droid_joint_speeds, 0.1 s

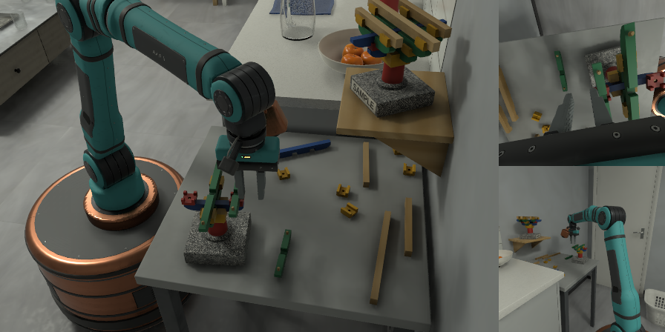R joints 40 14 81 0 85 -130, 628 -470 177, 0 0 -100, -100 0 0, 27. Base. Camera 762 -1138 805, -15 76 -64, 99 14 -7

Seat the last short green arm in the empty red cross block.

[-0.10, 0.16, 0.11, 0.03, -0.19, 0.30, 0.75, 0.000, 0.000, 0.00]
